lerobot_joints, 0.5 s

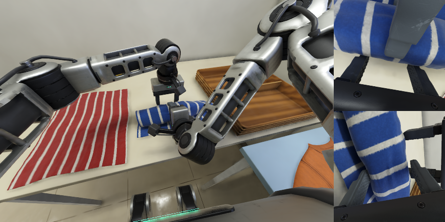R joints 104 14 -134 140 -161 96 47, 391 -72 57, 87 8 -48, 48 4 88, 69. L joints 85 1 -85 74 -97 93 78, 453 -64 52, 1 0 -100, -9 100 0, 65. Torso joints 320. Base. Head -9 49. Camera 118 -12 390, 65 -10 -75, -15 -99 0
{"right_j1.pos": 104.4, "right_j2.pos": 14.0, "right_j3.pos": -133.6, "right_j4.pos": 140.1, "right_j5.pos": -161.3, "right_j6.pos": 96.0, "right_j7.pos": 46.8, "right_grip.pos": 63, "left_j1.pos": 84.9, "left_j2.pos": 0.6, "left_j3.pos": -85.4, "left_j4.pos": 73.9, "left_j5.pos": -96.8, "left_j6.pos": 92.6, "left_j7.pos": 78.3, "left_grip.pos": 59, "t1.pos": 319.5, "forward.pos": 0.0, "left.pos": 0.0, "turn_left.pos": 0.0, "pan.pos": -8.6, "tilt.pos": 48.6}

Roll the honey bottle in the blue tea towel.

{"right_j1.pos": 104.4, "right_j2.pos": 14.0, "right_j3.pos": -133.7, "right_j4.pos": 139.8, "right_j5.pos": -161.7, "right_j6.pos": 96.2, "right_j7.pos": 46.8, "right_grip.pos": 62, "left_j1.pos": 85.1, "left_j2.pos": 0.3, "left_j3.pos": -85.3, "left_j4.pos": 73.2, "left_j5.pos": -96.1, "left_j6.pos": 93.0, "left_j7.pos": 77.9, "left_grip.pos": 59, "t1.pos": 319.6, "forward.pos": 0.2, "left.pos": 0.0, "turn_left.pos": 0.0, "pan.pos": -8.7, "tilt.pos": 48.6}
